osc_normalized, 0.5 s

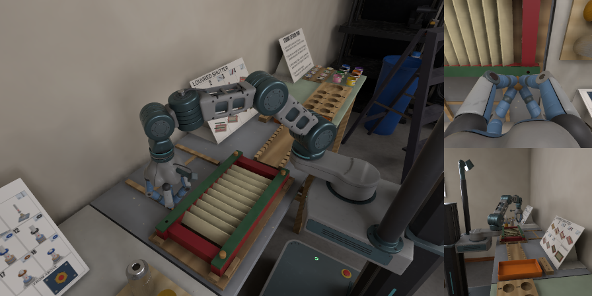R 493 408 126, 0 -1 -100, 72 69 -1, 11, tips 0 -15 156, 15 0 156, 0 16 157, -15 0 157. Base. Camera 84 774 696, 43 -68 -59, -84 -54 1

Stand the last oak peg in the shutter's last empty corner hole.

[0.001, 0.151, -0.107, 0.000, 0.000, 0.000, 1.00, 0.000, 0.000, 0.000, 0.000, 0.000, 0.000, 0.000, -0.007, -0.007, 0.000, 0.000, 0.000, 0.000, 0.000, 0.000]
